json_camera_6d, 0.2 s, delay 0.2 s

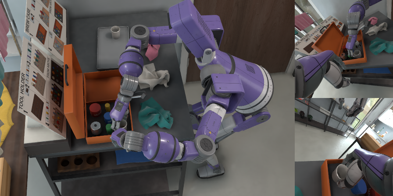R -124 123 1956, 0 58 82, -54 69 -48, 45, tips 15 16 124, 24 76 125, 6 76 126, -10 43 56. L -96 201 1736, 2 59 81, 60 64 -48, 32, tips 15 -23 124, 21 -70 126, 4 -70 125, -12 -70 122. Base. Camera 2507, -2 -58 -81
{"right": {"position": [-0.124, 0.123, 1.956], "rotation": [0.840, 0.440, -0.317, -0.542, 0.686, -0.485], "gripper": 0.045, "thumb": [0.015, 0.016, 0.124], "index": [0.024, 0.076, 0.125], "middle": [0.006, 0.076, 0.126], "ring": [-0.010, 0.043, 0.056]}, "left": {"position": [-0.096, 0.201, 1.736], "rotation": [0.799, -0.496, 0.341, 0.601, 0.640, -0.478], "gripper": 0.032, "thumb": [0.015, -0.023, 0.124], "index": [0.021, -0.070, 0.126], "middle": [0.004, -0.070, 0.125], "ring": [-0.012, -0.070, 0.122]}, "base": [0.000, 0.000, 0.000]}

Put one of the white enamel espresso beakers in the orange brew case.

{"right": {"position": [-0.124, 0.126, 1.961], "rotation": [0.840, 0.440, -0.317, -0.542, 0.687, -0.484], "gripper": 0.044, "thumb": [0.015, 0.015, 0.124], "index": [0.024, 0.076, 0.126], "middle": [0.006, 0.076, 0.126], "ring": [-0.010, 0.042, 0.056]}, "left": {"position": [-0.096, 0.200, 1.737], "rotation": [0.799, -0.496, 0.341, 0.601, 0.640, -0.478], "gripper": 0.031, "thumb": [0.015, -0.024, 0.124], "index": [0.021, -0.070, 0.126], "middle": [0.004, -0.070, 0.125], "ring": [-0.012, -0.071, 0.122]}, "base": [0.000, 0.000, 0.000]}
